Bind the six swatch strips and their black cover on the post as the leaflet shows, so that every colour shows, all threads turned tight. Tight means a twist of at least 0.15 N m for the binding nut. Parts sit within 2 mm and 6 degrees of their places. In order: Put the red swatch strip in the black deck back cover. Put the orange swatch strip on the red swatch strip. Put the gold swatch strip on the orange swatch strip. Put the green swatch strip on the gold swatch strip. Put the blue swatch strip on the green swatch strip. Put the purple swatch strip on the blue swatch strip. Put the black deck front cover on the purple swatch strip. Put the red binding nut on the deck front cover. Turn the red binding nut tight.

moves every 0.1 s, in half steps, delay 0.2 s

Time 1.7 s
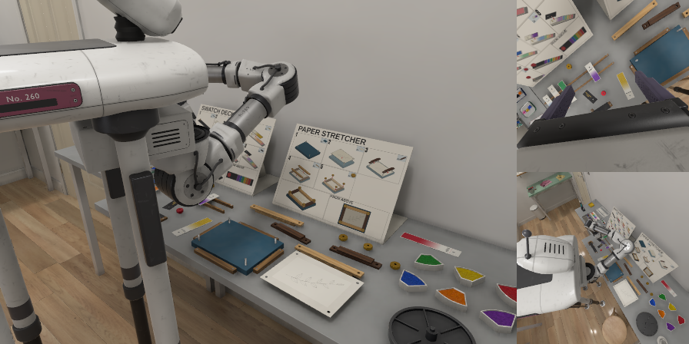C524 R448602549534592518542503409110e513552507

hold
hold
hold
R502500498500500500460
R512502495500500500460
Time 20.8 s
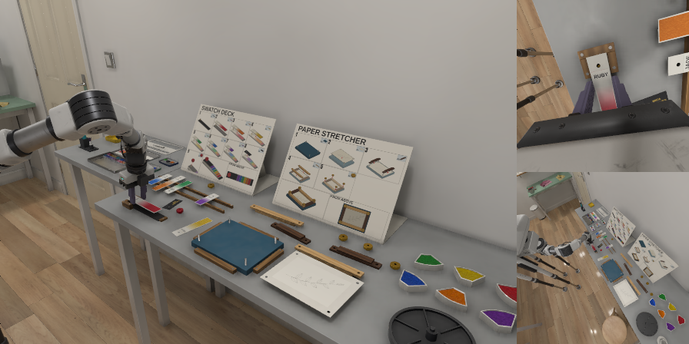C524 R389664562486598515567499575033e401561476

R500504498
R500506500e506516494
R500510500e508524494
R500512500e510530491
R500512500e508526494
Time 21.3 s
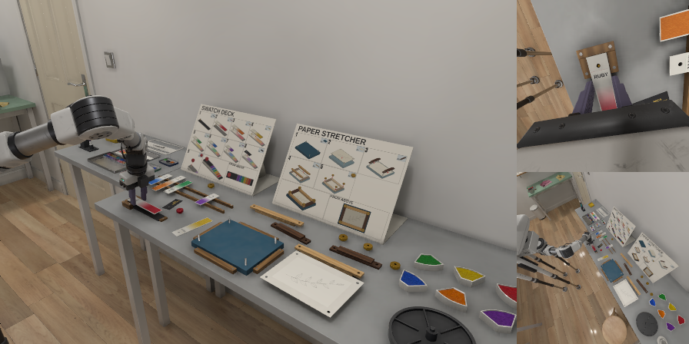C524 R389665562486598515567499575033e402564475

R500508500e506522496
R500504500e504514496
R500502500e502508498
Re500500502
hold
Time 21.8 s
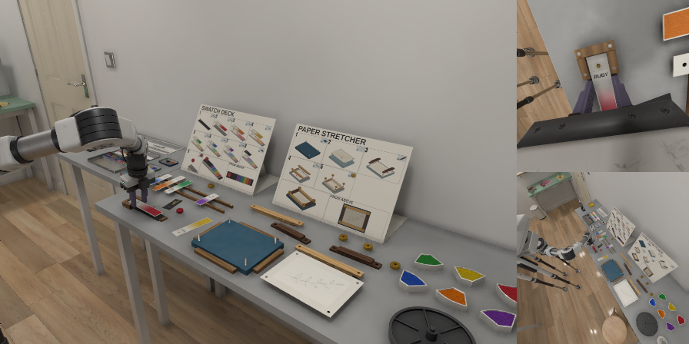C524 R389667562486598515567499575033e404569473

hold
hold
R500502500
R500504500
R500508500
R500510500
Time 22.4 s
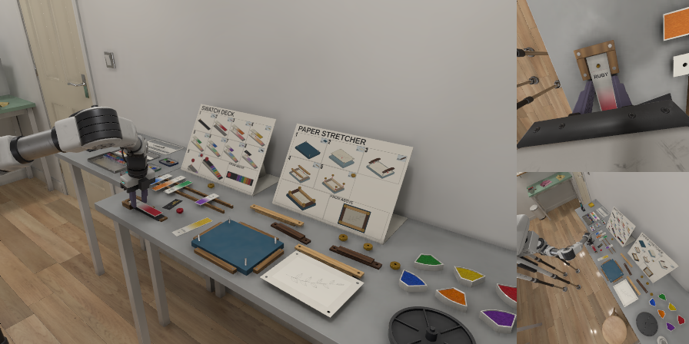C524 R389667562486598515567499575033e404569474

R500510500
R500508500500500500513
hold
hold
hold
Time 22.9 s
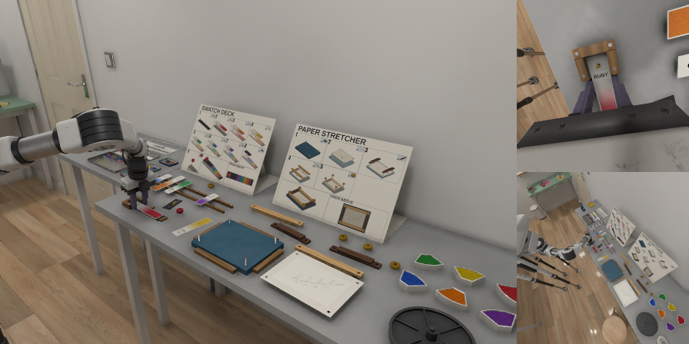C524 R389669562486598515567499574033e404570474

hold
hold
hold
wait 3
R500488500
R500472502
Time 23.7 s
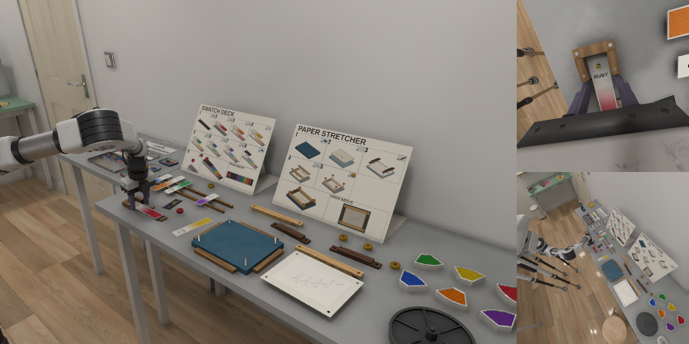C524 R389669562486598515567499574046e404570474

R505452510500506502503
R507440518502516504500
R512444525504528506500
R514458527506536506500
R514470533508538506500e502508492
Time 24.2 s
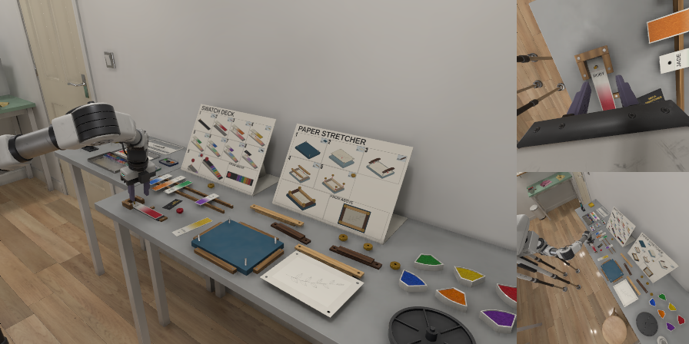C524 R390657566485597519576499565049e402565472

R516476537508540506500e506520492
R516484539508540506500e504512502
R518486541510540505500e499494510
R516490541510540503500
R518494541510540503500
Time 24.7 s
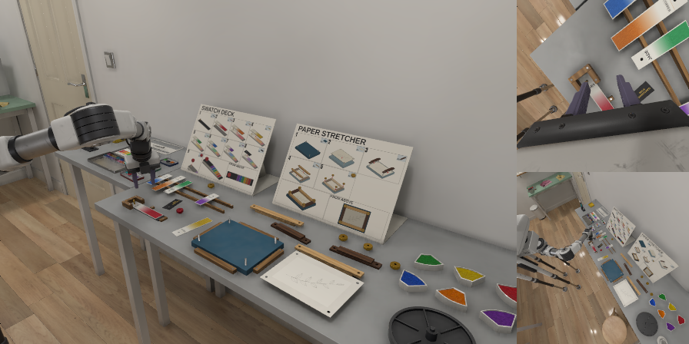C524 R394652575488595530592499538049e403566472

R518496541510540501500e499494518
R518498541510540501500e505514514
R516498541510538501500
R518500541510538501500
R520498541510540499500e501506522
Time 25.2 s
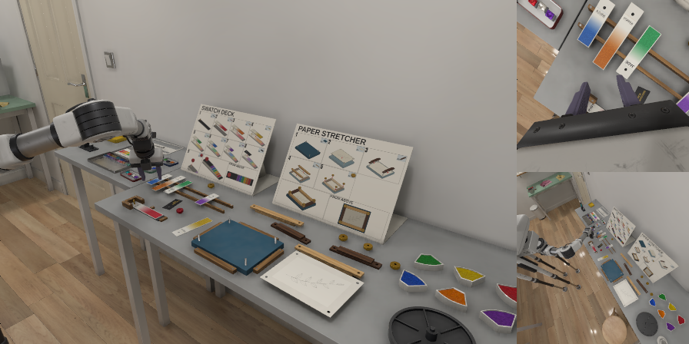C524 R399651585499592540600500504049e403566477

R518500539510540497500e503516524
R518502539512540497500
R518504539512540497500
R518504539510540495500
R516506539510540495500
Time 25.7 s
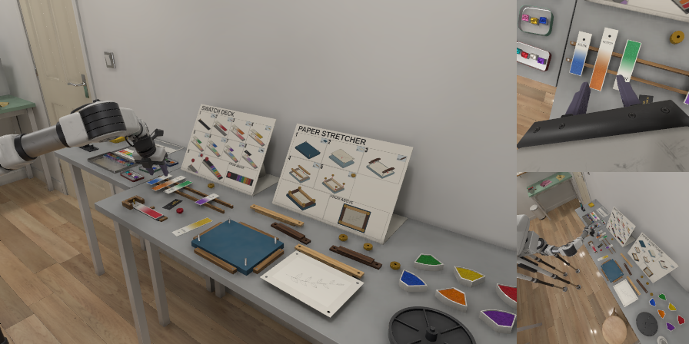C524 R404651596517587547594500467049e403567484

R516508539510540495500
R518512539508540496500
R519518545506534496500
R521526551506528496500
R517530543504516496500
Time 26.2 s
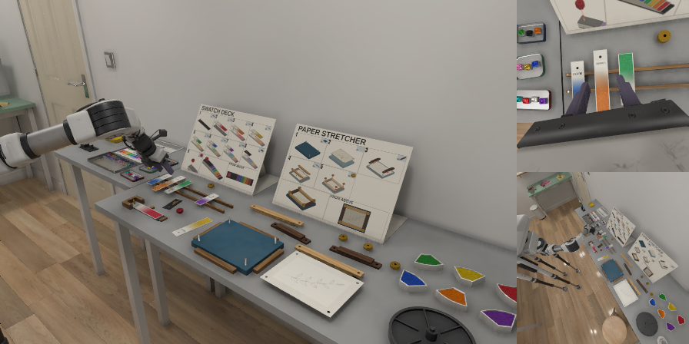C524 R408654607534583544579500438049e402571497

R512524527
R505512512
R502504504
hold
hold
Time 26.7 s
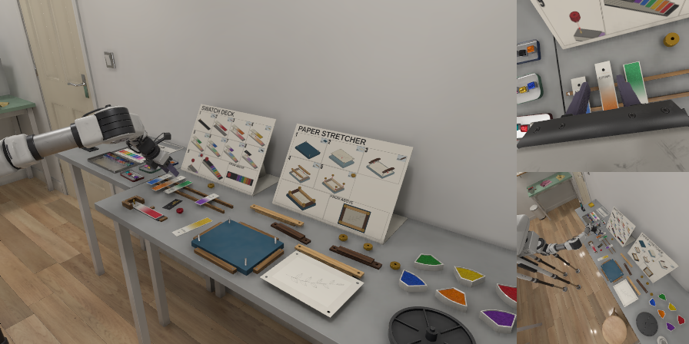C524 R411659612538582543576500435049e401576504

hold
R500506498
R502514498
R502526496500502500500
R502534498
R500532498
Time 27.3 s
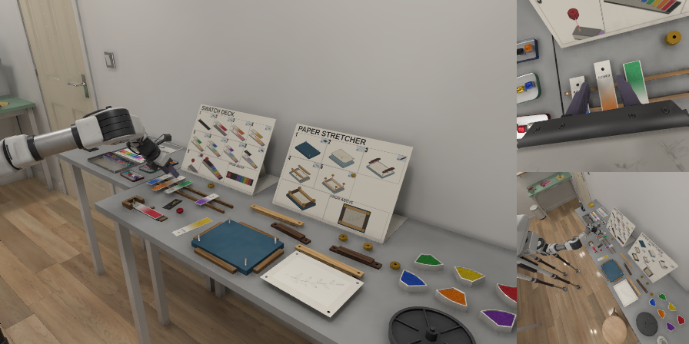C524 R411662611538582543575500434049e401578504

R500522500
R500510500
hold
hold
R500502500500500500460
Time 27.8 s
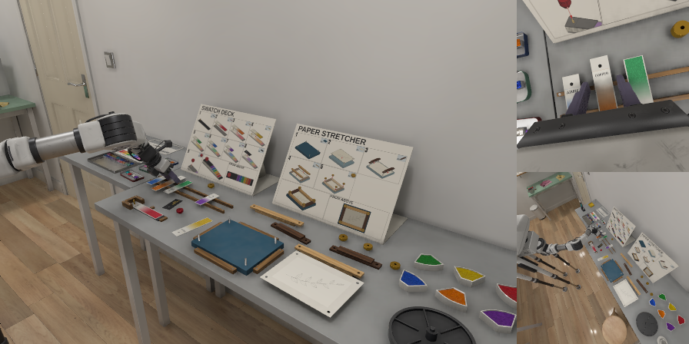C524 R411666611538582543575500434049e402581505

R500502500500500500460
R500502500500500502460
hold
hold
R500502502500500500466
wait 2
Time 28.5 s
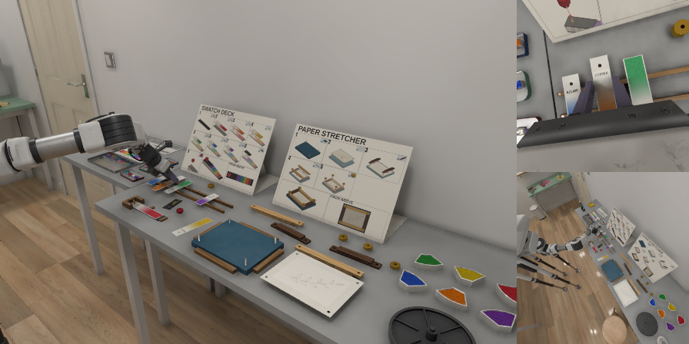C524 R411666611538582543575500434033e402581504

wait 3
R500490500e498488502
R500474498
R495452488500494500500
R491440479500488500500
R488446469500476500500
R486462467500466500500
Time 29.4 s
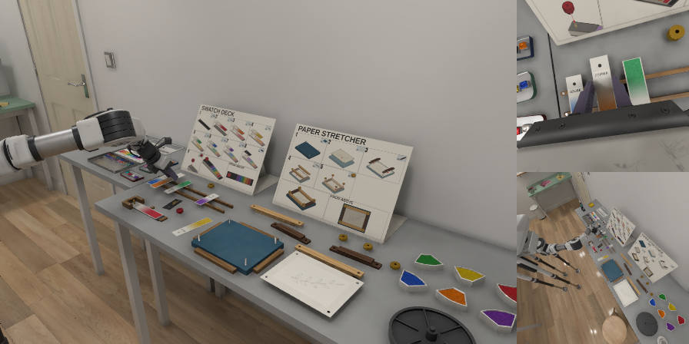C524 R410660610537582544577500436033e402575501

R484476465500460500500
R484484463500460502500e503474442
R482488461500460502500e501476444
R484492461500460502500
R482494461500460500500
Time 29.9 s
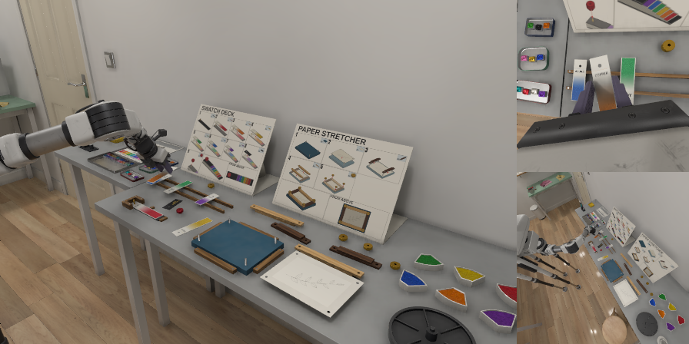C524 R406651600520582554594500465033e403567486

R482496461500460500500
R482498461500458500500
R482500461500458502500
R482500459500458502500
R482500459500458500500
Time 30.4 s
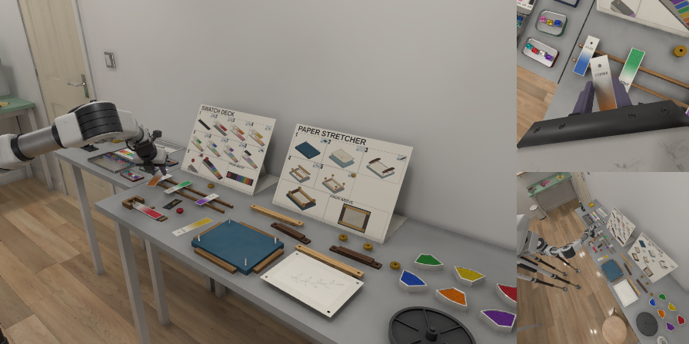C524 R401651590500582557600500500033e403568473

R482502459500458500500
R482504461500460500500
R482506461500460500500
R482508459500458500500
R482510459500458500500
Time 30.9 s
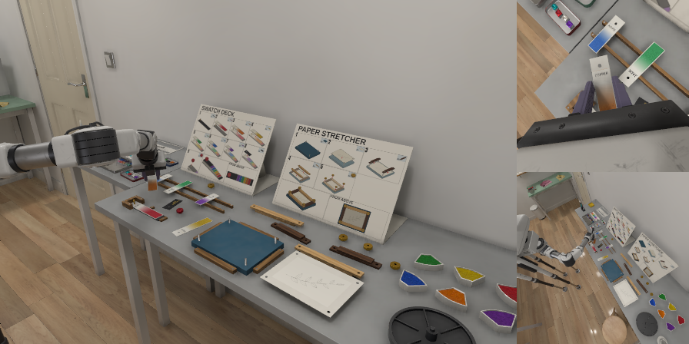C524 R397651580482582554595500531033e404580461

R484512459500460500500
R484514461498460500500
R484518461498460500500
R482528459500462500500
R484538459500468500500
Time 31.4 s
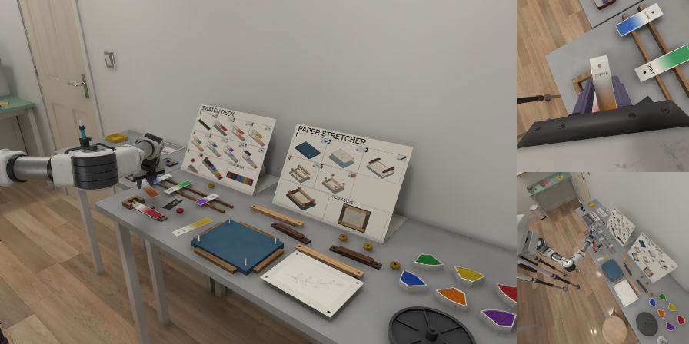C524 R393654570464582544578501562033e404590456

R486538467
R491528477498494500500
R495516488
hold
hold
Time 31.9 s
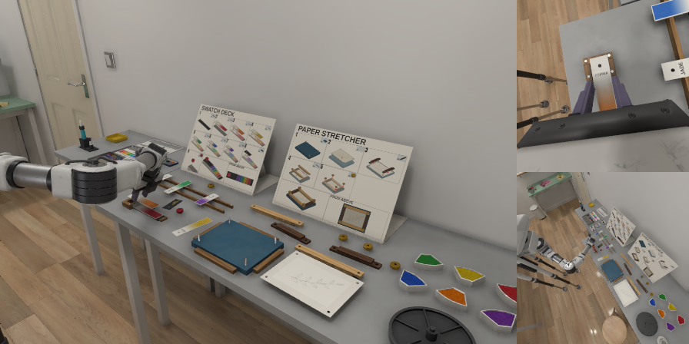C524 R389662562457583536566501575033e403596453

hold
hold
R500502500
R500504498
R500506498
R500506498
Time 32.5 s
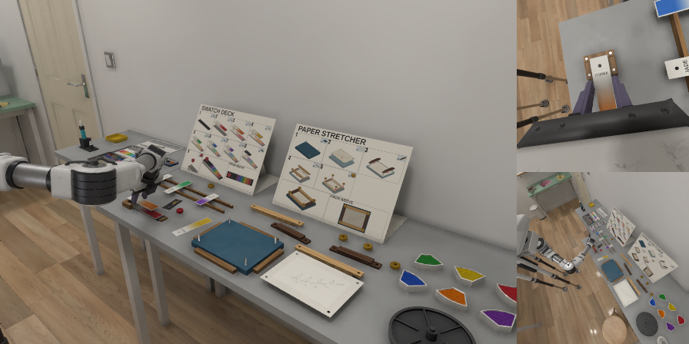C524 R389663562457583536566501575033e403596453

R500506500
R500508500
R500510500
R500512500
R500512500
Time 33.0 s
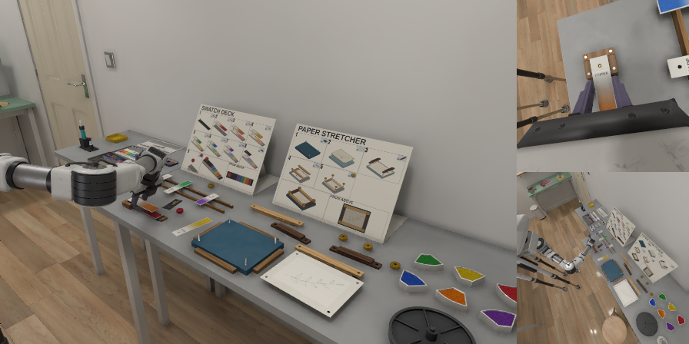C524 R389665562457583536566501575033e403597453

R500510500
hold
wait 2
R500502500
R500506500
R500510500
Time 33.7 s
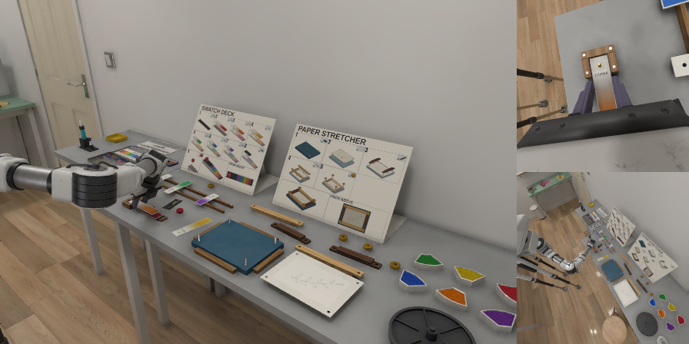C524 R389666562457583536566501575033e403598453

R500510500500500500513
hold
hold
hold
hold
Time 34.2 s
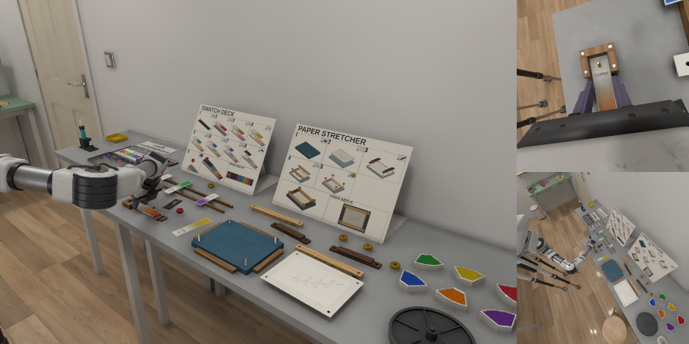C524 R389668562457583536566501575033e403599453

hold
hold
hold
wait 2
R500488500500500500506
R502472498
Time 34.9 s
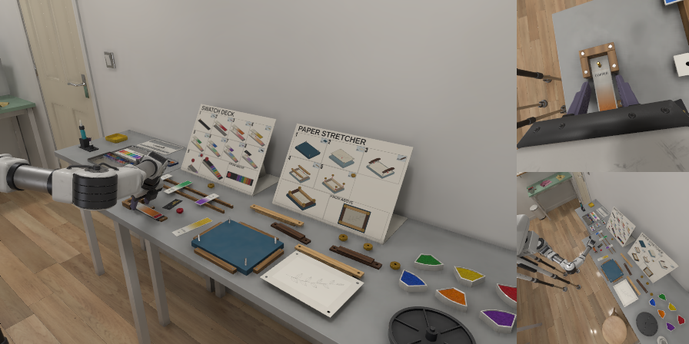C524 R389668561457583536566501575046e403599453

R510452493500508498500
R515438489500516498500
R523442485500528500500
R527456484500536500500
R531470480500540500500
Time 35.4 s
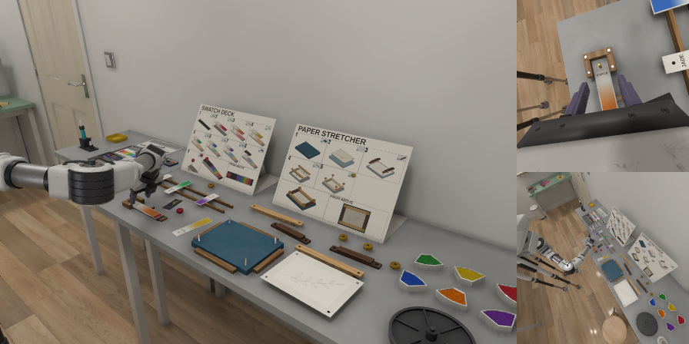C524 R392657560462583541573500568052e402591448

R533476478500540500500
R537484476500540500500
R536488474498540500500
R538492474498542500500
R538494474500542500500
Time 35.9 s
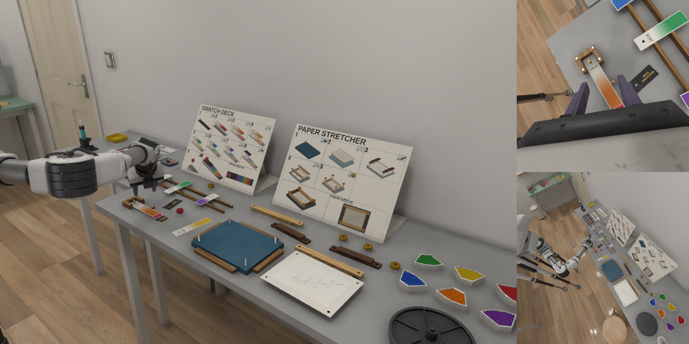C524 R400651555477583550591500542052e397582438

R538498472500540500500
R538500472500540500500
R538500472500542500500
R538500474500542500500
R540500472498540500500
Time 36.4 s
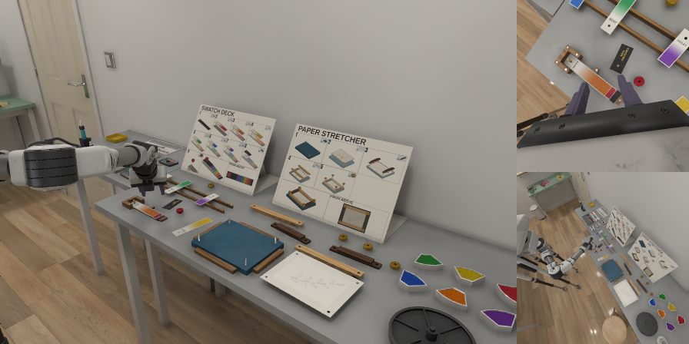C524 R409650547496583555600501507052e392572431

R538502472498540500500e486466497
R540502472498540500500e487484487
R538502472500542500500e491510481
R538502472500542500500e493524476
R538506472498542500500e497520486
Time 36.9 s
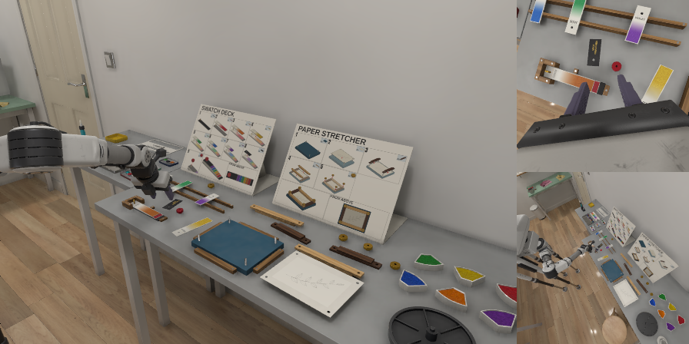C524 R420650540517584552595501468052e388567429

R540510470498542500500
R538510472498540498500
R536516472500540500500
R536520472500540500500
R540532468498536500500
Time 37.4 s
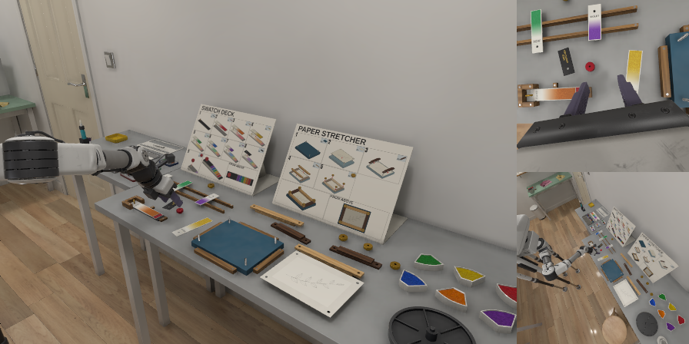C524 R429652533533584543580500440052e388571426

R540540468498528500500
R533540474
R521530485500506500500
R508516494
R502506498
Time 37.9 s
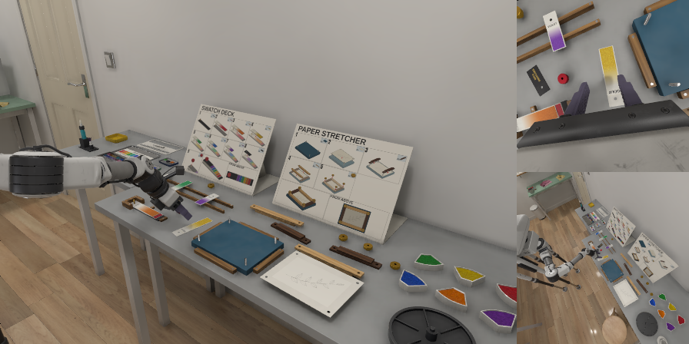C524 R438661525541584534563500423052e389578425

hold
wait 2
R502502500
R504508498
R506516496
R506524494e502512500
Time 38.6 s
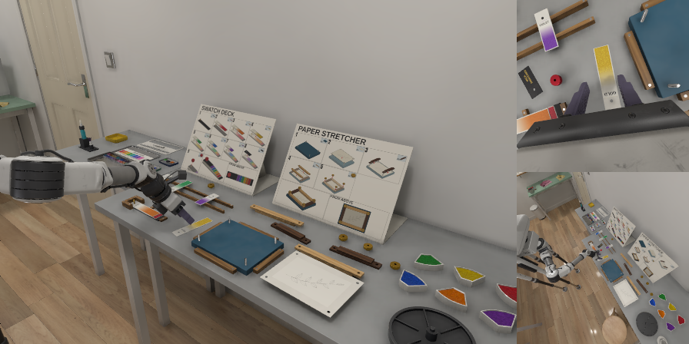C524 R439662525542584534563500422052e389579425

R504528494e502514500
R502528498e504518502
R502522500502500498500e502518500
R502514500e502510502
Re500504500
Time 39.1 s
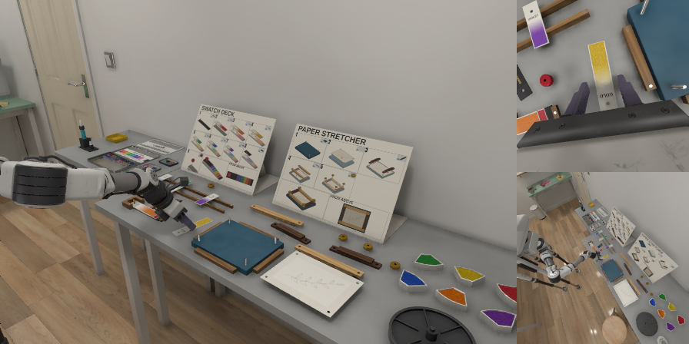C524 R440669524542584534563500423052e390583425

R500504500500500500460
R500504500500500500460
R500504500500500502460
hold
R498502502500500502460
